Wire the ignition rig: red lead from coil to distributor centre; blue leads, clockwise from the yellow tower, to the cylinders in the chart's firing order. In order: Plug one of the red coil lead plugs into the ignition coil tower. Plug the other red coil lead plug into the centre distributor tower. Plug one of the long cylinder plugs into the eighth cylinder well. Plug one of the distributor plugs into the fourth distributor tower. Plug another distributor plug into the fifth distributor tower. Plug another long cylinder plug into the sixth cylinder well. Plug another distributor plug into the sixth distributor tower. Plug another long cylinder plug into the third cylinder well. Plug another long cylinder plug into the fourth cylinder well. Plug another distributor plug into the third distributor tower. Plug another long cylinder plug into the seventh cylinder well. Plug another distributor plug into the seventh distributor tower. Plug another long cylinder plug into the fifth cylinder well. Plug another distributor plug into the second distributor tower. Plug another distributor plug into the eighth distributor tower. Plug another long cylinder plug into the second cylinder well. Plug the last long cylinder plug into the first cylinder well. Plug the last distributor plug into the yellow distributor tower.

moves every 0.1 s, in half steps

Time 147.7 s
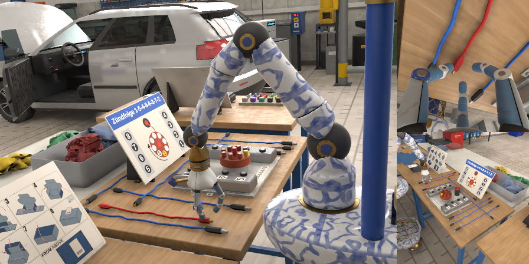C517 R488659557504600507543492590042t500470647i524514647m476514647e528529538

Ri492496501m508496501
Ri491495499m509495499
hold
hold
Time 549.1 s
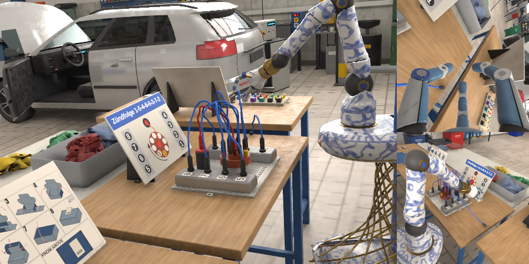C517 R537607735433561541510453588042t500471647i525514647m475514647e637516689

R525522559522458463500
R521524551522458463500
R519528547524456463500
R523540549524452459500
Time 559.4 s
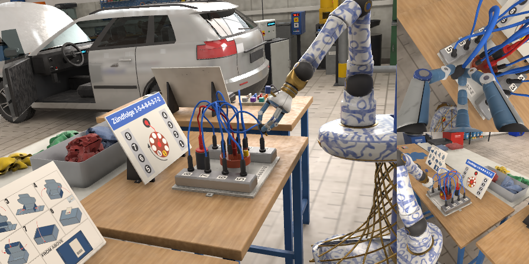C517 R544617624435573480490517598008t500476646i504502646m494502646e643519660

R483510509502532504500e513522439
R475518517504556508500e517540403
R469520520509566515500
R471520526515566521500
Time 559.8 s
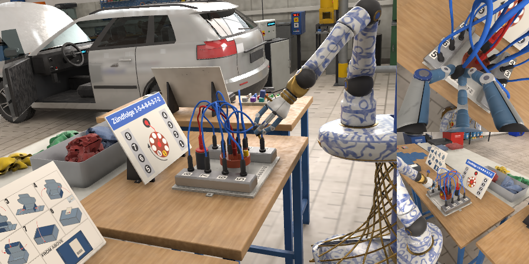C517 R539620628428570507523515596008t500476646i504502646m494502646e645526643

R472522533527560527500
R470526536540552530500
R472538535543540524500
R478552529533526518500e481616417
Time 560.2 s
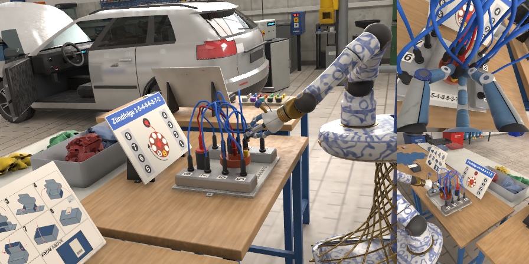C517 R534624636427551546554502584008t500476646i505502646m495502646e644548619

R487550523521514513500
R493538512
R496522506
R498508504500500500500
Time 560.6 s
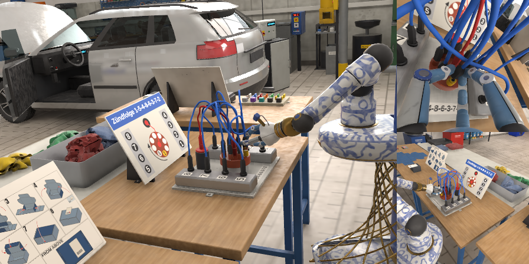C517 R531633640429539558562496579008t500476646i504502646m494502646e642561611

hold
hold
R500500500
hold
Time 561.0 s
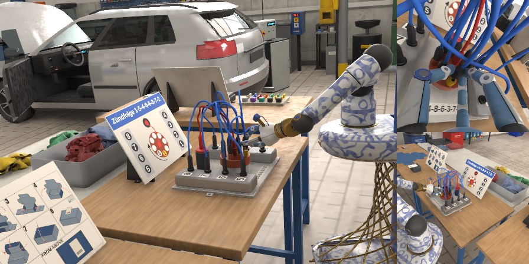C517 R531634641429539558562496579008t500476646i504502646m494502646e642561611

hold
hold
hold
R502500502498500496500
R504500506493500490500
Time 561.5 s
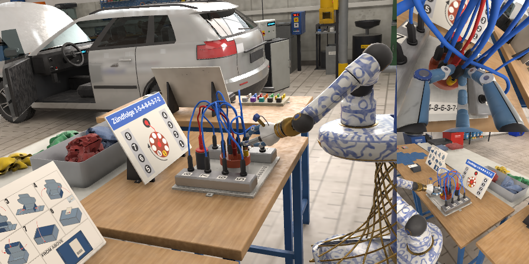C517 R531634641429541558562495579008t500476646i504502646m494502646e641560611

R504502508491500489500
R502506506
R500510502
R500510500
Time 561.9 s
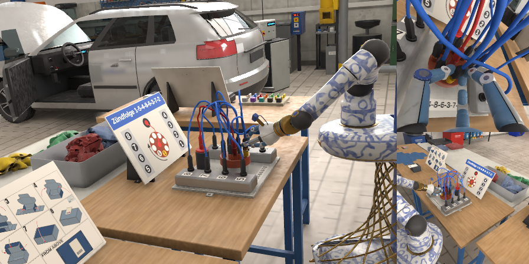C517 R532635642431545556561496579008t500476646i504502646m494502646e640557613

R500508500
R500506500
hold
hold
hold
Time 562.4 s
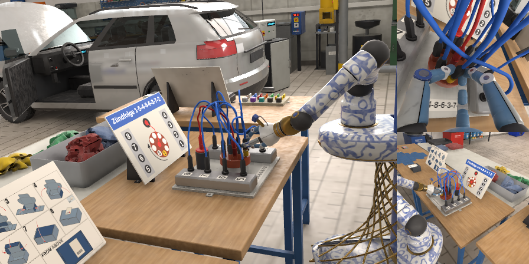C517 R532636641431545556561496579008t500476646i505502646m495502646e639558613

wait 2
R500506502500500498500t500524488i470483473m530484474
R500510502500500496500t500525488m530483473
R500512500t500525487i470483472
R500512500
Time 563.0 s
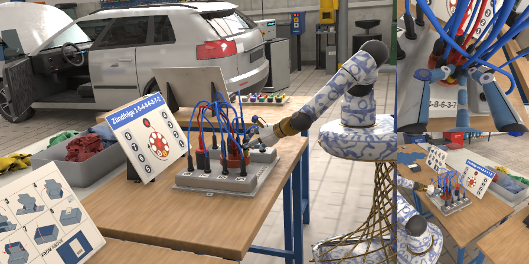C517 R532637641431546556561496579007t500476646i505502646m495502646e639558613

R500514502i469483472
R500516502
R500520502
R500520502
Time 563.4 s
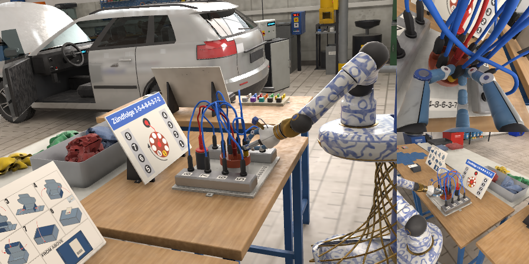C517 R532639641431546556561496579007t500476645i505502646m496502646e639559612

R500516502502500496500
R500516502
hold
hold
R500512502t500513495i482491488m516491489
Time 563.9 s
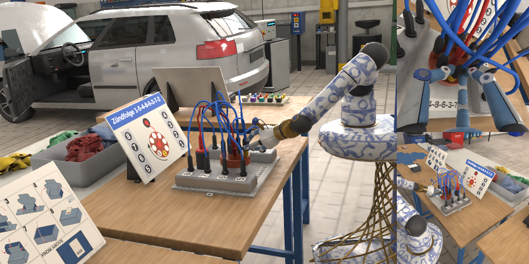C517 R532639641431545556562496579007t500476645i506502646m496502645e638560612

R500506502t500501500i499500500m500500501
R500502502t500499500i501500500m499500500
R500498502t500499500i501500500m499501500
R504492496t500499499i501500499m499500498
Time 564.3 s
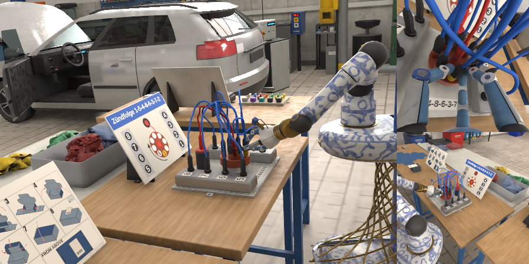C517 R532638641432546556561495579013t500473646i508503647m494503647e638559613

R513488491t500498499i502501499m499501499
R525478479t500491500i510506499m490506500
R536468470t500484501i522514499m479512501e532474510
R546456462494502494500t500481501i525515500m475515501e533452526
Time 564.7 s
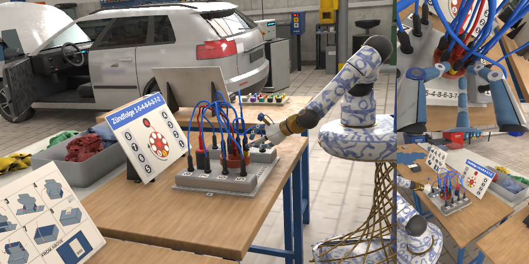C517 R538633636432547556561494579039t500462646i520511646m482510646e643554614

R552444457489502487500t500482500i522513500m477514500
R554434457485502481500t500490500m485509500
R552430457485502479500t500497500
R546432460485500479500t500502500
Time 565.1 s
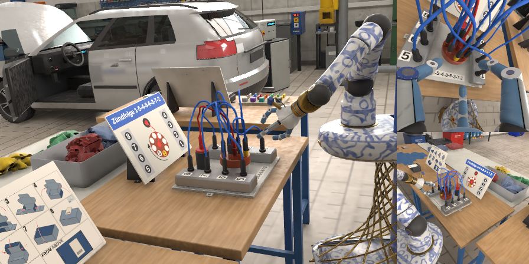C517 R550619626439561550561495579074t500449646i537521646m464521647e647538627

R538438468485500481500t500504500e490444568
R525454477489502485500t500504500
R515470487494502492500t500504500
R506486492496502496500t500504500
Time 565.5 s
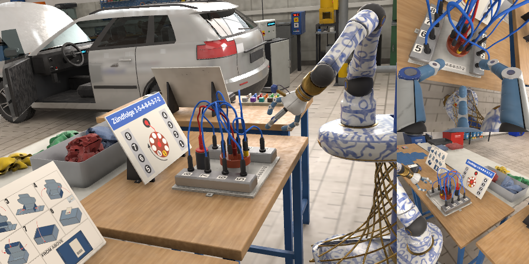C517 R555611622445569546561496579072t500453646i537521646m463521647e646529638

Rt500504500
hold
R500500500
hold
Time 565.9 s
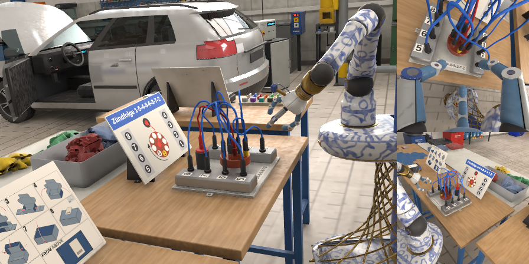C517 R555610622445570546561496579070t500457646i537521646m463521647e646529638

hold
hold
hold
hold
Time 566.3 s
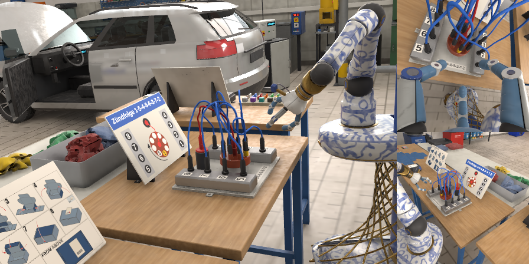C517 R555610622445570546561496579070t500457646i537521646m463521647e646529638

hold
hold
hold
hold
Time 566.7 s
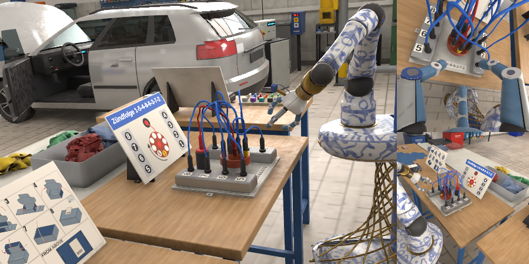C517 R555610622445570546561496579070t500457646i537521646m463521647e646529638

done
